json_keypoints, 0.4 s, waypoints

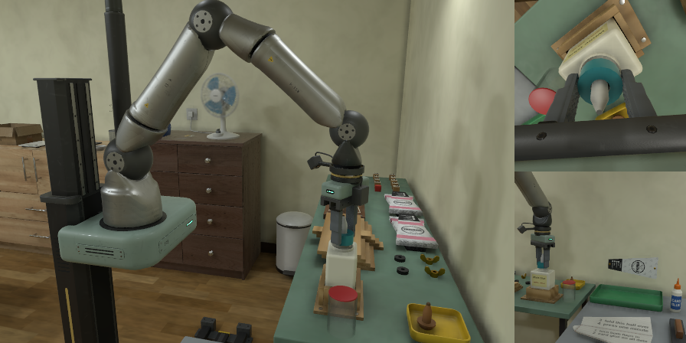R 568 -39 150, 0 0 -100, 51 86 0, 43. Camera 577 -810 466, -24 94 -23, 97 25 0
{"arm": {"points": [567.9, -39.0, 269.8, 551.7, -66.3, 149.9, 583.8, -12.5, 149.7]}}

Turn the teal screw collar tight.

{"arm": {"points": [568.1, -39.4, 268.7, 541.9, -44.6, 148.8, 593.6, -34.4, 148.6]}}
